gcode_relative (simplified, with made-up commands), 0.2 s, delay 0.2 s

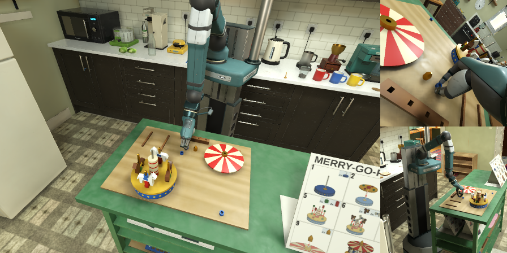R 466 129 924, 2 -5 -100, 94 34 0, 4, tips 15 31 125, 16 57 125, 6 43 73. Base. Camera 1016 508 1543, -67 -44 -60, -58 81 5

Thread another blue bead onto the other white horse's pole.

G91 G1 X7.6 Y0.3 Z27.3 A0.0 B0.0 C0.0 S0.0
M100 (middle) 0.0 0.0 -1.3
